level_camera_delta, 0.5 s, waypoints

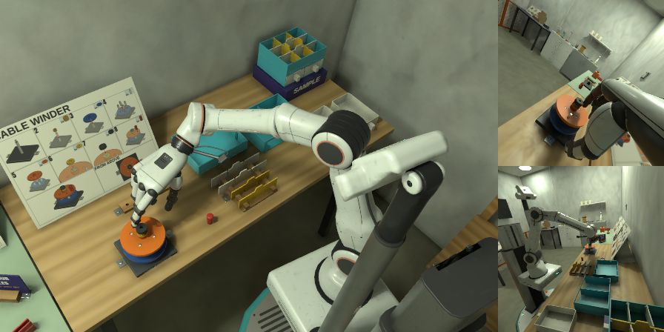R -186 1036 677, -21 95 -25, -62 -33 -72, 63, tips 21 11 177, 19 129 178, 8 62 105, -14 57 94, -30 56 84. Base. Camera 1913, 6 77 64, 100 -7 0

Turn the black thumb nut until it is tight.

R532502485500500500494t500501500i504490501m500500500r500501500l500500500 B500500500
